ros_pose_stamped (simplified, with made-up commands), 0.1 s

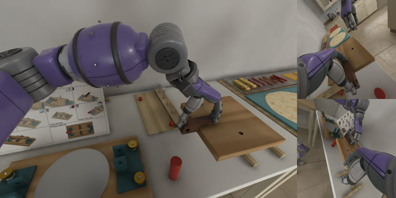R 442 -301 201, 0 0 -100, 26 97 0, 36, tips 15 21 124, 24 72 126, 6 72 125, -10 40 66. L 468 -42 179, 0 1 -100, -50 86 1, 88, tips 14 6 125, 24 -97 125, 7 -98 125, -10 -43 56. Base. Camera 179 22 446, 78 20 -59, 25 -97 0
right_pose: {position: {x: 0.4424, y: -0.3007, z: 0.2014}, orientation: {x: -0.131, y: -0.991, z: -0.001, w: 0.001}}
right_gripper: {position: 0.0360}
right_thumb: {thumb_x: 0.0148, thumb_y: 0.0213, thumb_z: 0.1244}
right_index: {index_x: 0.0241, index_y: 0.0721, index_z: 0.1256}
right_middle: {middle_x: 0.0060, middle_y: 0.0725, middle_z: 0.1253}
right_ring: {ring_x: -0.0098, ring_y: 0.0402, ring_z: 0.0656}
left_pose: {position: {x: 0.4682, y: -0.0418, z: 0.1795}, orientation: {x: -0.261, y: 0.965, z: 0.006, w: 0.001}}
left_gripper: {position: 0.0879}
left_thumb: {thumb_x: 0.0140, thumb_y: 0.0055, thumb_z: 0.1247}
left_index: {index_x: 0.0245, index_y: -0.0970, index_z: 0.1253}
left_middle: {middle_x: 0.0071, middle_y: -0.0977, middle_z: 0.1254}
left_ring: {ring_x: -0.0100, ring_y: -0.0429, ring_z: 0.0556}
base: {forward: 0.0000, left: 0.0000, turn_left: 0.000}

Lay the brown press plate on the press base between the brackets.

right_pose: {position: {x: 0.4419, y: -0.3006, z: 0.2026}, orientation: {x: -0.131, y: -0.991, z: -0.001, w: 0.000}}
right_gripper: {position: 0.0358}
right_thumb: {thumb_x: 0.0145, thumb_y: 0.0211, thumb_z: 0.1246}
right_index: {index_x: 0.0240, index_y: 0.0720, index_z: 0.1257}
right_middle: {middle_x: 0.0061, middle_y: 0.0724, middle_z: 0.1254}
right_ring: {ring_x: -0.0098, ring_y: 0.0402, ring_z: 0.0657}
left_pose: {position: {x: 0.4466, y: -0.0017, z: 0.1951}, orientation: {x: -0.258, y: 0.966, z: -0.001, w: 0.001}}
left_gripper: {position: 0.0730}
left_thumb: {thumb_x: 0.0178, thumb_y: -0.0476, thumb_z: 0.1208}
left_index: {index_x: 0.0220, index_y: -0.0681, index_z: 0.1251}
left_middle: {middle_x: 0.0062, middle_y: -0.0715, middle_z: 0.1222}
left_ring: {ring_x: -0.0100, ring_y: -0.0430, ring_z: 0.0556}
base: {forward: 0.0000, left: -0.0001, turn_left: 0.000}
